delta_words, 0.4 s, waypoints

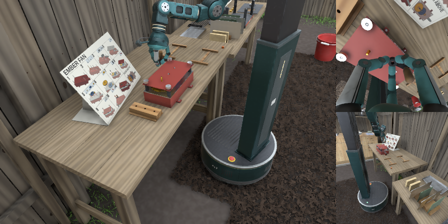R -80 552 1047, -8 99 14, 21 -13 97, 15, tips 0 -15 152, 15 9 152, -14 8 152. Base. Camera 1543, -4 64 77, 100 6 0

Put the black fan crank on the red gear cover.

R right 8 up 5 near 48 tipnear 7 cw 12 tipright 2 close 15t500510495i485491492m514495493 B500500500
